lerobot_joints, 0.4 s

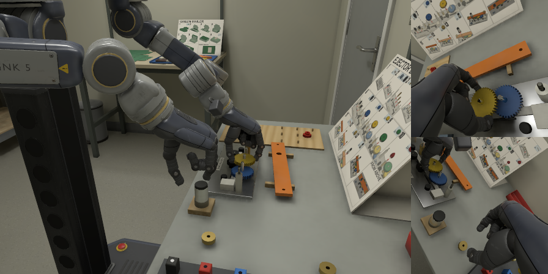R joints 89 92 -96 119 89 -47 0, 407 -272 137, -1 1 -100, 86 51 0, 20, tips 15 22 124, 15 72 125, 6 43 74, -10 40 66, -21 39 59. L joints 4 54 -77 91 16 -105 91, 469 -20 48, -1 0 -100, -94 -35 0, 30, tips 15 -16 124, 15 -77 125, 6 -45 62, -10 -42 56, -22 -42 51. Torso joints 567. Base. Camera 545 -718 426, -22 88 -42, 97 24 -2
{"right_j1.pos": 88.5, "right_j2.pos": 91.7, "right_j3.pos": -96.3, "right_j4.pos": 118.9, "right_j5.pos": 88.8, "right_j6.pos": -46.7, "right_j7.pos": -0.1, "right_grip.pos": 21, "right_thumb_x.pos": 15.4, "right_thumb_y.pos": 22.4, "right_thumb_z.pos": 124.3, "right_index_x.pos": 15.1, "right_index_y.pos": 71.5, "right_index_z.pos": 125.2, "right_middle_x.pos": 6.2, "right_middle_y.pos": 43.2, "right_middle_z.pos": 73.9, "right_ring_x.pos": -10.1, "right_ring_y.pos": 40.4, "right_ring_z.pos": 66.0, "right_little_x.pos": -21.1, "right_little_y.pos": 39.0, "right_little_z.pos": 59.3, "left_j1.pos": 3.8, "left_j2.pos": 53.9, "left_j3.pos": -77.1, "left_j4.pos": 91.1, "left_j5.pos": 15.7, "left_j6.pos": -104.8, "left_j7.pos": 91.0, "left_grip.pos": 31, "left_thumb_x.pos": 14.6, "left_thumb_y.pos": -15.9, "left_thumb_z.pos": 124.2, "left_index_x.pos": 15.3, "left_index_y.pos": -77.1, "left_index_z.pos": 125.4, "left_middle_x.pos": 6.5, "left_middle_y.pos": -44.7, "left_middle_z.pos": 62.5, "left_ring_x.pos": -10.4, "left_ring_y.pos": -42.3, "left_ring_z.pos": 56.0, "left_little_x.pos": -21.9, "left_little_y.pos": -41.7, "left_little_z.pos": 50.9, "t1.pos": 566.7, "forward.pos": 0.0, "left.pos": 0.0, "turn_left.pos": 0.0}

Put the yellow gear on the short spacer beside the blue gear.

{"right_j1.pos": 88.5, "right_j2.pos": 91.7, "right_j3.pos": -96.3, "right_j4.pos": 118.8, "right_j5.pos": 88.8, "right_j6.pos": -46.7, "right_j7.pos": -0.1, "right_grip.pos": 21, "right_thumb_x.pos": 15.3, "right_thumb_y.pos": 22.4, "right_thumb_z.pos": 124.3, "right_index_x.pos": 15.3, "right_index_y.pos": 71.6, "right_index_z.pos": 125.1, "right_middle_x.pos": 6.4, "right_middle_y.pos": 43.3, "right_middle_z.pos": 74.2, "right_ring_x.pos": -10.1, "right_ring_y.pos": 40.4, "right_ring_z.pos": 65.8, "right_little_x.pos": -21.2, "right_little_y.pos": 39.1, "right_little_z.pos": 58.8, "left_j1.pos": 4.0, "left_j2.pos": 53.3, "left_j3.pos": -77.5, "left_j4.pos": 90.8, "left_j5.pos": 15.2, "left_j6.pos": -104.1, "left_j7.pos": 91.1, "left_grip.pos": 35, "left_thumb_x.pos": 14.9, "left_thumb_y.pos": -12.7, "left_thumb_z.pos": 124.4, "left_index_x.pos": 15.2, "left_index_y.pos": -80.3, "left_index_z.pos": 125.7, "left_middle_x.pos": 6.5, "left_middle_y.pos": -44.0, "left_middle_z.pos": 63.1, "left_ring_x.pos": -10.4, "left_ring_y.pos": -42.3, "left_ring_z.pos": 56.0, "left_little_x.pos": -21.3, "left_little_y.pos": -41.3, "left_little_z.pos": 51.2, "t1.pos": 566.6, "forward.pos": -0.2, "left.pos": -0.2, "turn_left.pos": 0.0}
